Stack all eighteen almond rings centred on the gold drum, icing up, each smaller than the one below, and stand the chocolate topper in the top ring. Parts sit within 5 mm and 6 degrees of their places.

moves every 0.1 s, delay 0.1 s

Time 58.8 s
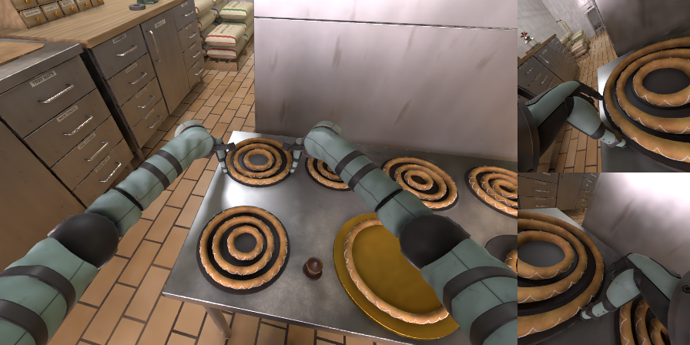C546 R527626384474597504512499599052t512495604i513583606m505537562e570584292 L474626384526597504513501401053t512505604i513416605m505463562e432584291 E500533

R493499499 L507499499
R495498500 L504498499t503500500
R497496499t505500501 L503496499
R498491499i501503499 L502490499501500500500t504499501
R499484499t505501501i502502499 L502483498
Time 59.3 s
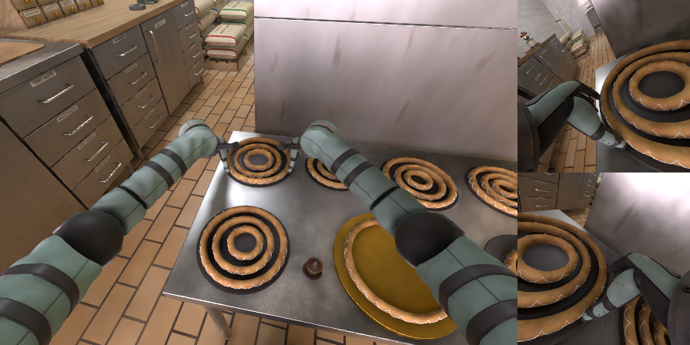C547 R525626384475597504512499599054t511494604i511584605m505537562e568583292 L476626384526597504513500401054t511506604i511415605m505463562e434583292 E500533

R499476498t503504501i502498501 L502476498t504499501i503502501
R499472497t502508502i501493502m500500498 L501472498
R498471497t501509501i501492502m500500497 L501472497
R498473498 L502474498i502503501
R499478499m500500497 L502478499
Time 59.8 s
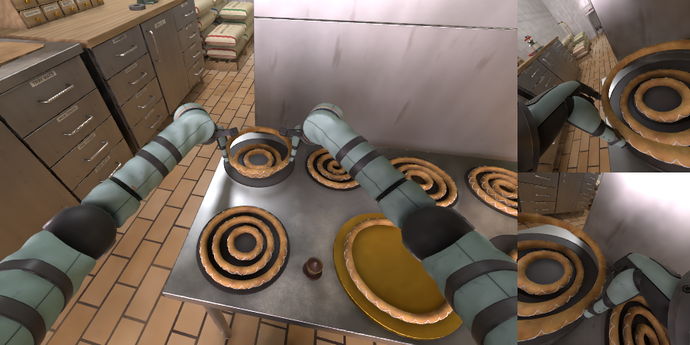C546 R526614384475597504513499599049t510498605i511582606m505537560e570580293 L476614384525597504513501401054t512505605i512415605m505463562e432580293 E500533

R499484499 L501483498t504499500
R498490498m500500497 L501490498i502503501
hold
L502497498
Rt503503501i501495501m500500498 Lt503498500
Ri501496501 Li502503501
Ri502497501m500501498 B496497499
